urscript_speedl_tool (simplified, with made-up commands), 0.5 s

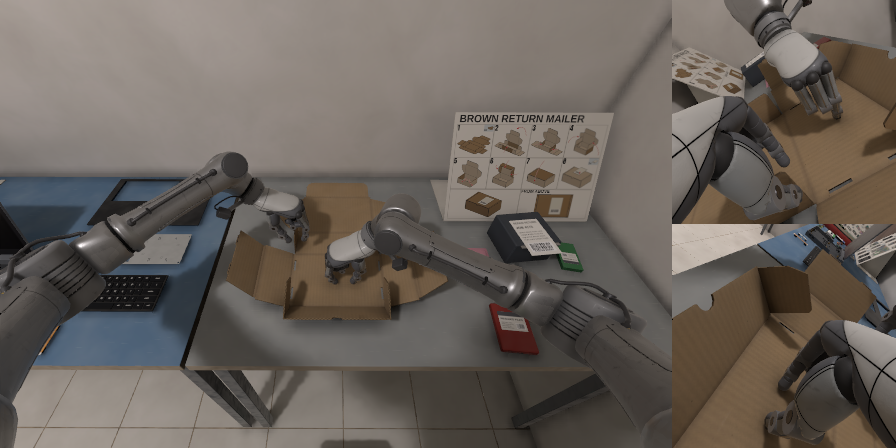R 19 640 410, 0 100 0, -100 0 -1, 16, tips 15 28 135, 16 72 136, 7 47 80, -11 43 72. L -103 593 506, 18 98 -8, -98 18 0, 12, tips 15 -31 135, 16 -71 135, 7 -46 78, -11 -43 71. Base. Head 0 47. Camera 659, 0 73 68, 100 0 0

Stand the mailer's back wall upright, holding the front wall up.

right: speedl(in_tool([0.000, 0.000, 0.000, 0.00, 0.00, 0.00]), a=5)
right: rq_move(217)
right: set_thumb([0.001, 0.005, -0.003])
right: set_index([0.000, -0.004, -0.001])
right: set_middle([0.000, 0.000, 0.000])
right: set_ring([0.000, 0.000, 0.000])
left: speedl(in_tool([-0.042, -0.001, -0.007, 0.00, 0.00, 0.00]), a=5)
left: rq_move(225)
left: set_thumb([0.000, 0.000, 0.000])
left: set_index([0.000, 0.000, 0.000])
left: set_middle([0.000, -0.001, 0.003])
left: set_ring([0.000, 0.000, 0.000])
set_base([0.000, 0.000, 0.000])
set_head([0.00, 0.00])
